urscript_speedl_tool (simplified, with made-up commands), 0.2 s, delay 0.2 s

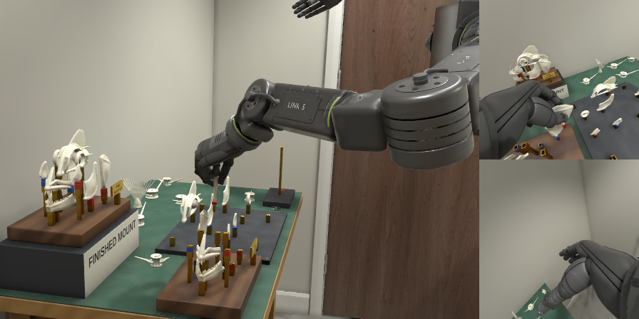R 168 -74 1533, -79 52 -31, -30 11 95, 81, tips 13 -10 103, 18 89 104, 3 90 105, -11 90 102, -24 88 86. L -32 261 976, 6 89 45, 99 1 -14, 1, tips 13 -33 105, 19 -48 105, 6 -46 106, -8 -35 50, -18 -34 45. Base. Camera 424, 1 22 97, 100 -3 0

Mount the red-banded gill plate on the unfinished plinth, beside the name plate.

right: speedl(in_tool([0.000, 0.000, 0.000, 0.00, 0.00, 0.00]), a=5)
right: rq_move(0)
right: set_thumb([0.000, 0.000, 0.000])
right: set_index([0.000, 0.000, 0.000])
right: set_middle([0.000, 0.000, 0.000])
right: set_ring([0.000, 0.000, 0.000])
right: set_little([0.000, 0.000, 0.000])
left: speedl(in_tool([-0.067, 0.040, 0.073, 0.00, 0.00, 0.00]), a=5)
left: rq_move(255)
left: set_thumb([0.000, 0.000, 0.000])
left: set_index([0.000, 0.000, 0.000])
left: set_middle([0.000, 0.000, 0.000])
left: set_ring([0.000, 0.000, 0.000])
left: set_little([0.000, 0.000, 0.000])
set_base([0.000, 0.000, 0.00])
